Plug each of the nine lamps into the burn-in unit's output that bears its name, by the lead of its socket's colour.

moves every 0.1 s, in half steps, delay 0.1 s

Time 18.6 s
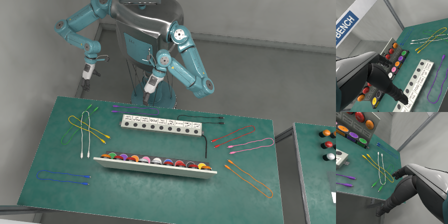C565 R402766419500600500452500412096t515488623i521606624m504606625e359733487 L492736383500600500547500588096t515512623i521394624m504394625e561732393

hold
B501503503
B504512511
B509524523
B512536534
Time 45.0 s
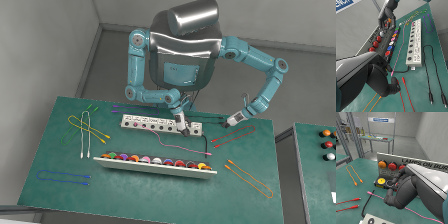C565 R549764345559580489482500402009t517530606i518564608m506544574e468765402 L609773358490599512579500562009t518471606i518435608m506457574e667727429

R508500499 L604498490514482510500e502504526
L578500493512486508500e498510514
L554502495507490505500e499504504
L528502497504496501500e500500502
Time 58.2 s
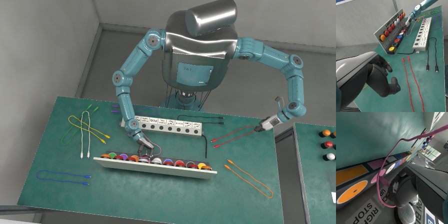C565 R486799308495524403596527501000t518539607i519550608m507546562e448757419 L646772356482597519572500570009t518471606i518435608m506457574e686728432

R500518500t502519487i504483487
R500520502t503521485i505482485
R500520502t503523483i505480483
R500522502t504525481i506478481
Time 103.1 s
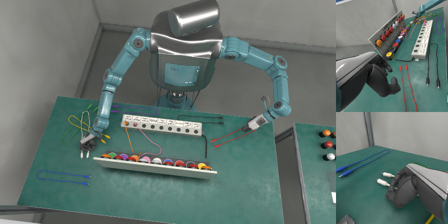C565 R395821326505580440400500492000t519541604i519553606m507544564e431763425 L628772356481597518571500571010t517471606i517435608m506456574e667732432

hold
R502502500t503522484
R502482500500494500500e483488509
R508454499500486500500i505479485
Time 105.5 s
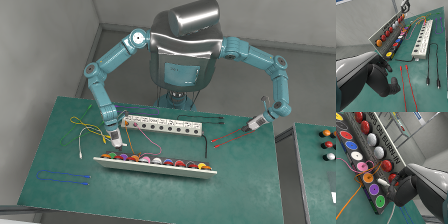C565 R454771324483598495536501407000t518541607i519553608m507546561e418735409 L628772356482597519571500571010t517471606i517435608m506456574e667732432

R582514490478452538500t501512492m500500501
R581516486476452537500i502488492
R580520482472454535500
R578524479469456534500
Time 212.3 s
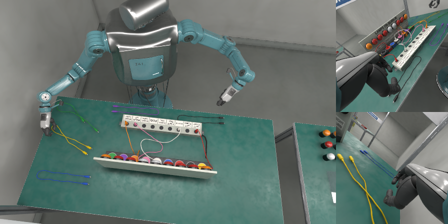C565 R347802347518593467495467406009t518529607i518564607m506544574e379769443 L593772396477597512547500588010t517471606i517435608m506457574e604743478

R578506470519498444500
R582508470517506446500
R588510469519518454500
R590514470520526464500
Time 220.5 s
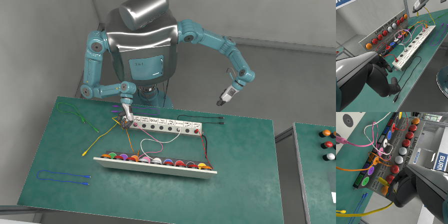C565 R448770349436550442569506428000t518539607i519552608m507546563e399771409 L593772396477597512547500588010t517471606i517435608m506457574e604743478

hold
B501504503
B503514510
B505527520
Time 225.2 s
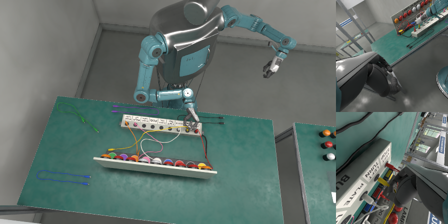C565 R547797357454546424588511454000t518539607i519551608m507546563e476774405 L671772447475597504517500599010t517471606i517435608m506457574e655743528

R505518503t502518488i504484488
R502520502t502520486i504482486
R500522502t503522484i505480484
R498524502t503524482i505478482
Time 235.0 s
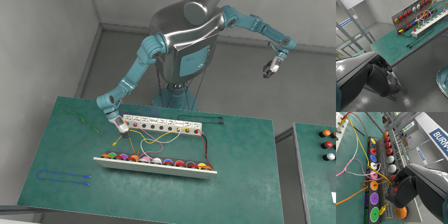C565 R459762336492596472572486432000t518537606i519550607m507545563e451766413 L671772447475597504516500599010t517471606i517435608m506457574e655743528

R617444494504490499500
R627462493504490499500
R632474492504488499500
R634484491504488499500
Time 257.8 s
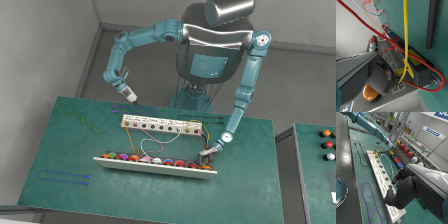C565 R469772392521597514557500418009t517530606i518564608m506544574e448738473 L568799299487537408599507489000t518460607i520447608m507455563e628758400

L501522504i500505497m500501505
L501522504m500501505
L503522504t501493496i501506496
L503524506m500500502
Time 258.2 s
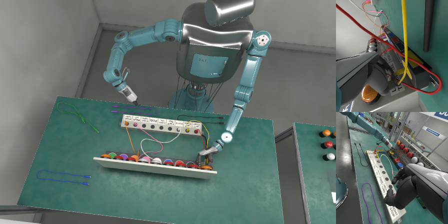C565 R469772392521597514557500418009t517530606i518564608m506544574e448738473 L568800299487536408599507489000t517460607i519447608m507456568e626757400

L503524506t502492496i502507496
Lt502492495i501508496
Lt504491495i501509495
hold
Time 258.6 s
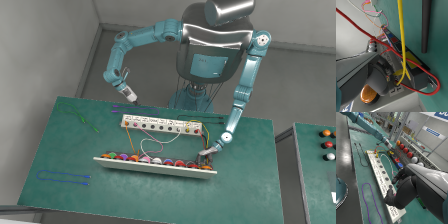C565 R469772392521597514557500418009t517530606i518564608m506544574e448738473 L568801299487536408599508489000t514459606i519446609m507456569e625757401

Lt505491495i501510494
L505518503
Lt505490495i499511493m500500499
hold
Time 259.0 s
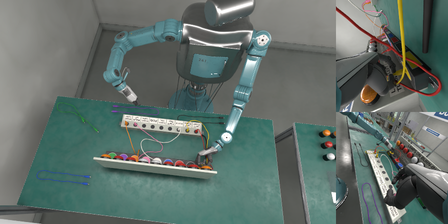C565 R469772392521597514557500418009t517530606i518564608m506544574e448738473 L568801299487537408599508489000t513458604i522446610m507456569e625757400

R510502496 L507514503t505492497i496510493
R530504495500502500500 L502504500500500500500t506500500i500503496m500500502
R559508490500508500500 L500498500t504509502i499493498m500500505
R591514488502516500500 Lt503513502i497490498m500500506
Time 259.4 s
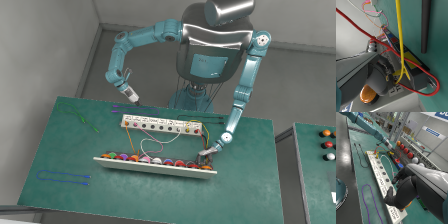C565 R475773391521597514555500417009t517530606i518564608m506544574e448739473 L568801299487537408599508489000t514460604i520445608m507456571e625758401

R613516485502522500500 L505498507t504513502i498489499
R623518485500524498500 L512490522t503510502i498494500
R629518484499526496500e522542472 L535482539t503506501i499499500e589536532
R633518483501526494500e538564459 L562474552500500498500t502503501e627526531
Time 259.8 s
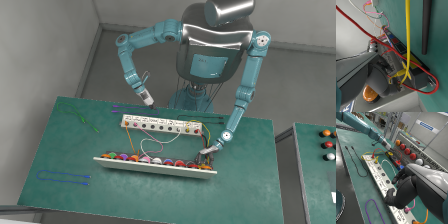C565 R500777388524596511540501409009t517530606i518564608m506544574e451744470 L571799303487537408599508489013t518473607i517435607m507456575e635762404

R633518483501526494500e554578448 L588466554502498500500t500498500e638510533
R633518483501526494500e570586445 L603462547506498499500e623504542
R631518484501524492500e588588442 L614460539512496498500t499497499
R631518484500522490500 L619460532516492497500
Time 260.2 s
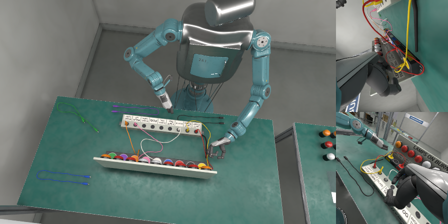C565 R528781385530595508523500403009t517530606i518564608m506544574e465761458 L592792313490541409599506492010t518472607i518436607m507456575e661764412

R629518482502520487500 L618462535522488498500
R629516484502518487500 L615464543528484497500
R629518484502516487500 L608466553534482498500
R631518484500514486500 L601468556538478500500
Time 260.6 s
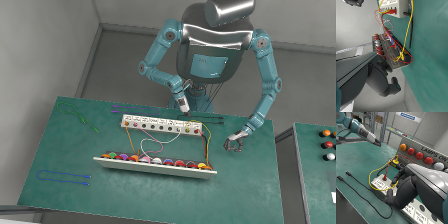C565 R555784381539592504510500401009t517530606i518564608m506544574e488774449 L616785323499557418600505503010t518471606i518436607m507456575e678760422

R631516482499512484500 L595472559543476501500
R631514484501510484500e589514473 L590476562547474504500
R621526485501508484500e552498463 L582478563550472506500
R601552487499506484500e533500482 L576478562550470510500e543462523
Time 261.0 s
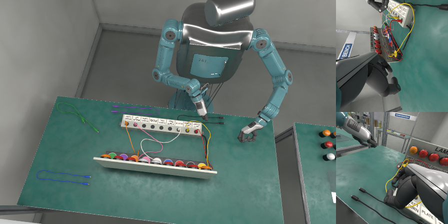C565 R583788378550587502503500400009t517530606i518564608m506544574e506778443 L634781337511580441598503522010t518471606i518436607m507456575e690752428

R571576490499502484500 L571480561549470512500
R538592496499502484500 L569482561549470516500
R512588500500502488500 L567482562548470518500
R502568500501500492500 L565482560548470520500
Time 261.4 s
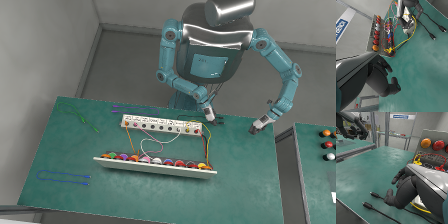C565 R594804377558581501501500400009t517530606i518564608m506544574e510779447 L649778351511596473590502543010t518471606i518436607m507456575e699744434

R500542500499500496500 L565482560546470523500
R500524500 L565484560543470525500
R500512500 L561484559539472526500
L553486552533476525500e515480542
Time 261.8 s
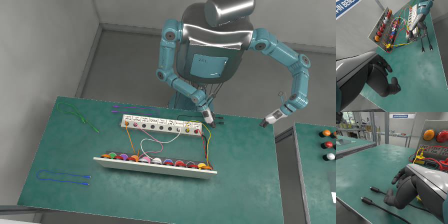C565 R594810377560580501502500400009t517530606i518564608m506544574e510780449 L661774365495600505579501561010t518471606i518436607m507456575e706734443

L544488541526480520500e506498535
L534492533519486515500e502504526
L522496521514492510500
L510498509507496505500
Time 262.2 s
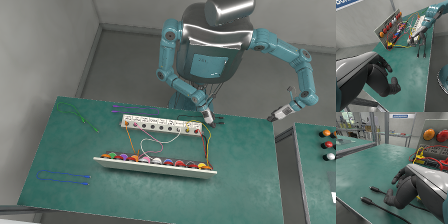C565 R594810377560580501501500400009t517530606i518564608m506544574e510780449 L668772373482597518571500570010t518471606i518436607m507456575e707734449

L502500502
hold
hold
R513516502500502500500 L500500500
R523534502500506500500
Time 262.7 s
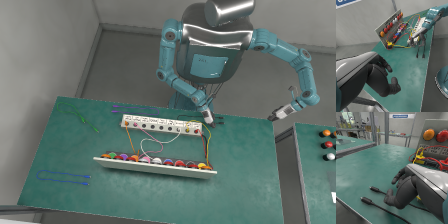C565 R594810376560580501501500400009t517530606i518564608m506544574e511780449 L668772373481597519571500570010t518471606i518436607m507456575e707734449

R529538503
R525534502
R520526501
R514522500
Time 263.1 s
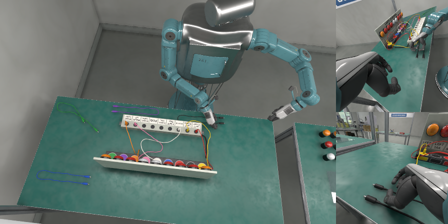C565 R600818377560580499499500400009t517530606i518564608m506544574e517781451 L668772373482597518571500570010t518471606i518436607m507456575e707734449

R508518501
R504516499
R502510500
Rt500499501
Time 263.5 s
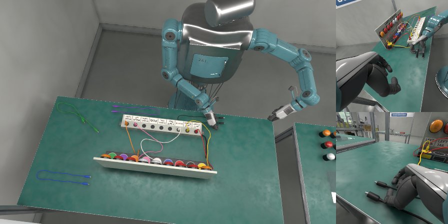C565 R601820377560580499499500400009t518530606i518564607m506544574e519781451 L668772373482597518571500570010t518471606i518436607m507456575e707734449

hold
hold
hold
Rt500503501i500497501
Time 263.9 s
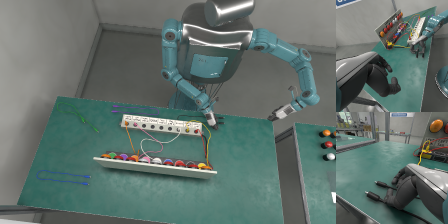C565 R601820377560580499499500400009t518530606i518564607m506544574e519781451 L668772373482597518571500570010t518471606i518436607m507456575e707734449

Rt500504501i500496501
Ri500495500
Rt500504500i501495500
Ri500495500
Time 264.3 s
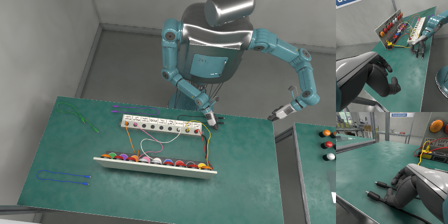C565 R601820377560580499499500400004t518533606i518560608m506544574e519781451 L668772373482597518571500570010t518471606i518436607m507456575e707734449

Ri500495500
Rt499502500i500496500
Rt499503500i501496500
Rt499503500i501496500
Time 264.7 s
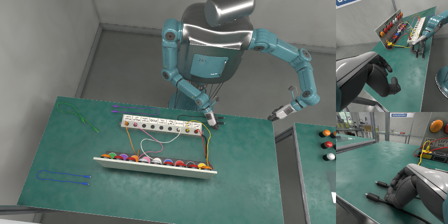C565 R602821377560580499499499400000t519535606i519555607m506544574e519781451 L668772373482597518571500570010t518471606i518436607m507456575e707734449

Rt499503500i501496500
Rt499500501i500501501
Rt500509495i501491495m500500499
Rt501519489i503483488m500500497
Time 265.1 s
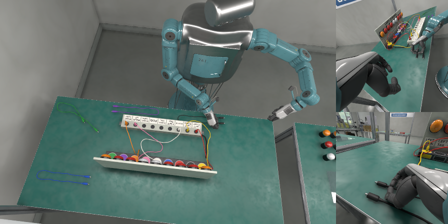C565 R602821377560580499499500400000t519536606i520553608m506544574e519781451 L668772373482597518571500570010t518471606i518436607m507456575e707734449

Rt502524483i504478482
Rt502524484i504480483m500500497
Ri504481484m500500497
Rt502522485i504481485m500500497
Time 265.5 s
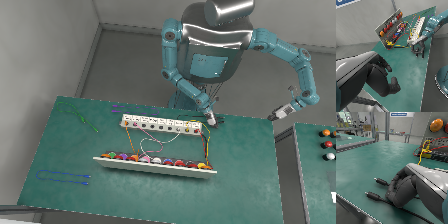C565 R602821377560580499499500400000t519540605i520549605m506544571e519781451 L668772373482597518571500570010t518471606i518436607m507456575e707734449

Rt503523484m500500497
Ri505480484m500500497
Rm500500497
R498502500m500500497
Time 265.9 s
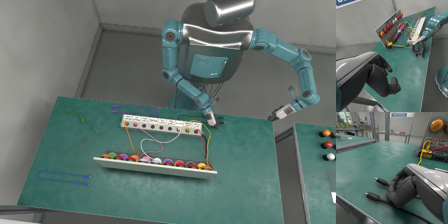C565 R602821377560580499499500400000t519540605i520549606m507544567e519781451 L668772373482597518571500570010t518471606i518436607m507456575e707734449

R498482500500498500500m500500497e488498490
R500456500500494500500
R500418498500484502500t503522484i505481484m500501498
R500394498501474506500t502519488i504483488m500501498
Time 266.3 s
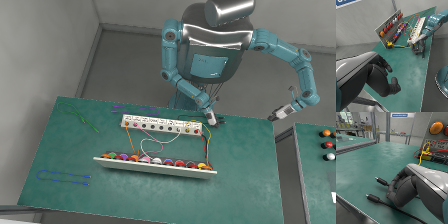C565 R601815377560580501502500400000t519540606i520549606m507544564e516780447 L668772373482597518571500570010t518471606i518436607m507456575e707734449

R499380496500468512500t501515491i503487491m500501498
R494382489499464518500
R478402463498462523500t502518488i504484488
R461428438495460527500t502521485i504482486m500500501
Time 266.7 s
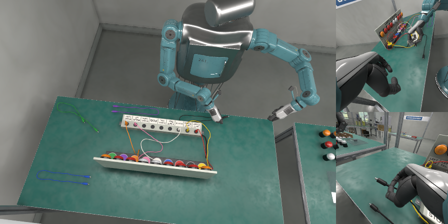C565 R600791375550586513525500403000t519539606i520549607m507545562e512772429 L668772373482597518571500570010t518471606i518436607m507456575e707734449

R449462417491460532500t503523483i505481484
R444484412488462537500t502519487i504484487
R444496412482464538500t501515490i503487490m500501499
R447498416478464538500t501516490i503486490m500500499
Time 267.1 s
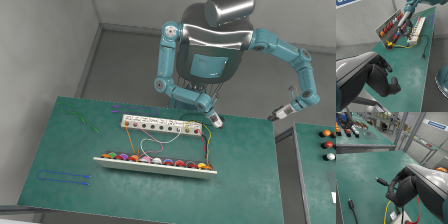C565 R588785359523596517550503413000t519540606i520549607m507545562e509758411 L668772373482597518571500570010t518471606i518436607m507456575e707734449

R450500419473466541500t502518488i504484488
R452498423469466542500t502521485i504482486m500500501
R453498429466468540500t503523483i505481484m500500501
R454498431464470539500t503525481i505479482e492460477
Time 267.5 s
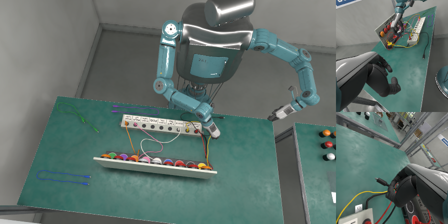C565 R577785341492600499569505428000t519540606i520549607m507545562e509747403 L668772373482597518571500570010t518471606i518436607m507456575e707734449

R456500430462470537500
R458500432459470535500
R458500434457472534500
R456500434455472532500
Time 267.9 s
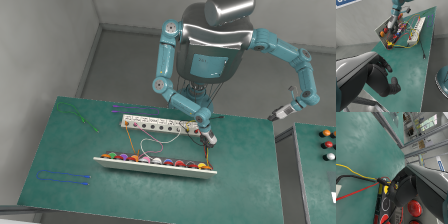C565 R567784326470590468582507442000t519540606i520550607m507545562e506742400 L668772373482597518571500570010t518471606i518436607m507456575e707734449

R456500434454472528500t503523483i505480483
R456502434454472526500t502519487i504483487
R454502433451474525500t501516490i503486490m500500499
R457510436453478522500t501513492i503488492
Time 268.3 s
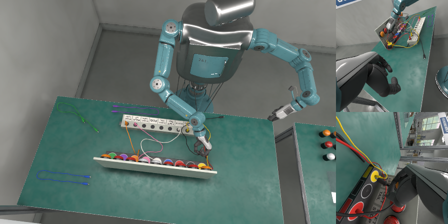C565 R557783310463567435590508457000t519540607i520550607m507545562e502742401 L668772373482597518571500570010t518471606i518436607m507456575e707734449

R468532453468484516500t501516490i503486490
R481552473483490507500t502519487i504484487m500500501
R494552489492496501500t502521485i504482485
R500540498t501517489i503485489m499500500
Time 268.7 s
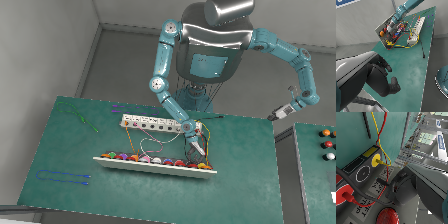C565 R551790301465549420593509465000t519540607i519550607m507545562e505746404 L668772373482597518571500570010t518471606i518436607m507456575e707734449

R500522500t501513492i503488492m500500499
R500514500500500500500i502489492
Rm500500501
Rm500500501
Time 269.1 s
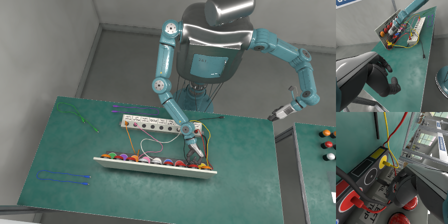C565 R551795301466548419593508465000t519540607i520550607m507545561e507748404 L668772373482597518571500570010t518471606i518436607m507456575e707734449

hold
hold
hold
R500504498494500501500
R502508498488500502500
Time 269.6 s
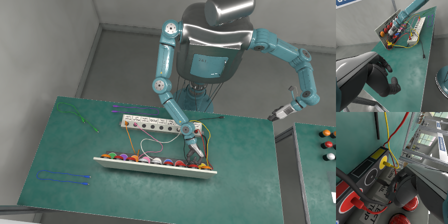C565 R551795301466547419593508465000t519540607i520550607m506545562e507748405 L668772373482597518571500570010t518471606i518436607m507456575e707734449

R502512500486500502500
R502510500488500502500
R500512500492500501500
R500512500
